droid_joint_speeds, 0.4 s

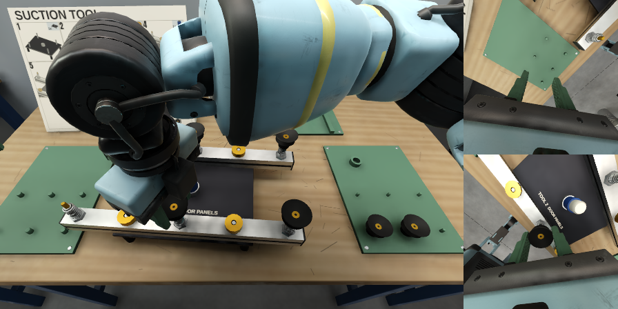R joints 131 -1 -86 103 -78 91 40, 349 87 987, 0 0 -100, 90 -44 0, 42. L joints 122 75 -74 116 100 -107 -25, 418 388 1017, 0 0 -100, -93 -37 0, 46. Torso joints 383. Base. Head 0 50. Camera 200 0 1281, 65 0 -76, 0 -100 0

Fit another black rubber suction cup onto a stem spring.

[0.01, 0.00, 0.01, 0.00, 0.01, 0.00, 0.00, 0.46, 0.00, 0.00, 0.00, 0.00, 0.00, 0.00, 0.00, 0.58, 0.000, 0.000, 0.000, 0.000, 0.00, 0.00]
